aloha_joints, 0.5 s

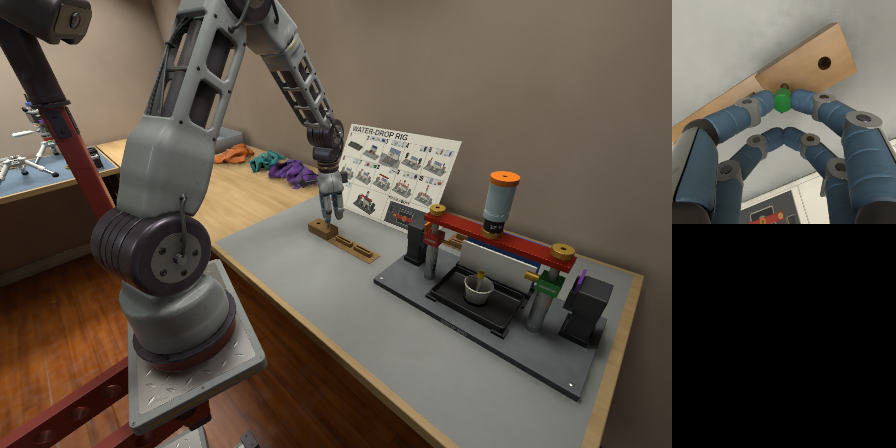R joints -27 31 115 0 33 -45, 746 226 832, 1 0 -100, 30 95 1, 10, tips 18 -14 146, 18 12 146, -18 4 146, -18 -6 146. Torso joints 353. Base. Camera 355 -488 1291, 42 75 -52, 85 -52 -6
[-0.472, 0.547, 2.007, -0.001, 0.578, -0.793, 0.08, 0.018, -0.014, 0.146, 0.018, 0.012, 0.146, -0.018, 0.004, 0.146, -0.018, -0.006, 0.146, 0.353, 0.000, 0.000, 0.000]

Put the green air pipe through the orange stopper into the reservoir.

[-0.443, 0.425, 1.980, 0.000, 0.727, -0.822, 0.00, 0.018, 0.007, 0.134, 0.018, -0.020, 0.128, -0.018, -0.026, 0.126, -0.018, 0.023, 0.126, 0.353, 0.000, 0.000, 0.000]
